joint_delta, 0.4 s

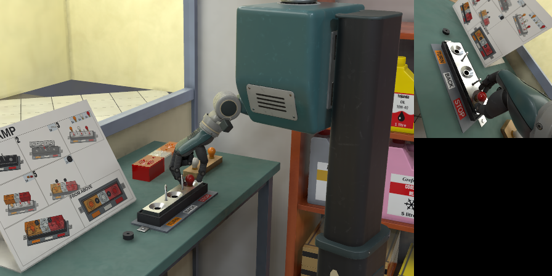R joints 22 54 -47 113 53 -51 -3, 443 -130 56, -1 -1 -100, 67 74 -2, 32, tips 15 23 124, 23 70 126, 7 70 126, -10 41 66, -21 40 59. Torso joints 777. Base. Camera -530 953 636, 61 -73 -30, -76 -64 0

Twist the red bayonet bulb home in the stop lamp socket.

R536512473471610516360501t500499500i500500500r500500500l500500501 B500500500
